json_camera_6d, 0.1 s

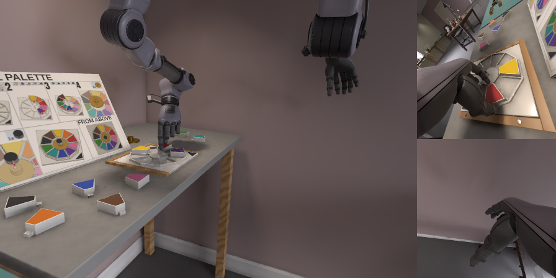R 463 -171 917, 10 98 17, 70 -19 69, 96, tips 15 -12 123, 26 105 124, 5 106 125, -16 106 122, -40 102 103. L -157 15 898, -4 97 22, -8 -23 97, 34, tips 15 -12 124, 23 -77 126, 5 -44 63, -12 -43 56, -28 -40 51. Base. Camera 286, 5 -97 -25
{"right": {"position": [0.463, -0.171, 0.917], "rotation": [-0.708, -0.049, 0.705, 0.700, -0.185, 0.690], "gripper": 0.096, "thumb": [0.015, -0.012, 0.123], "index": [0.026, 0.105, 0.124], "middle": [0.005, 0.106, 0.125], "ring": [-0.016, 0.106, 0.122], "little": [-0.040, 0.102, 0.103]}, "left": {"position": [-0.157, 0.015, 0.898], "rotation": [-0.996, -0.019, -0.089, -0.083, -0.226, 0.971], "gripper": 0.034, "thumb": [0.015, -0.012, 0.124], "index": [0.023, -0.077, 0.126], "middle": [0.005, -0.044, 0.063], "ring": [-0.012, -0.043, 0.056], "little": [-0.028, -0.040, 0.051]}, "base": [0.000, 0.000, 0.000]}

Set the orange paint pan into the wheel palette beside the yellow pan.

{"right": {"position": [0.462, -0.171, 0.917], "rotation": [-0.708, -0.049, 0.705, 0.700, -0.185, 0.690], "gripper": 0.096, "thumb": [0.015, -0.012, 0.123], "index": [0.026, 0.105, 0.124], "middle": [0.005, 0.106, 0.125], "ring": [-0.016, 0.106, 0.122], "little": [-0.040, 0.102, 0.103]}, "left": {"position": [-0.160, -0.007, 0.889], "rotation": [-0.996, -0.025, -0.082, -0.075, -0.225, 0.971], "gripper": 0.046, "thumb": [0.015, -0.003, 0.124], "index": [0.024, -0.087, 0.126], "middle": [0.005, -0.043, 0.070], "ring": [-0.012, -0.040, 0.062], "little": [-0.028, -0.039, 0.055]}, "base": [0.000, 0.000, 0.000]}
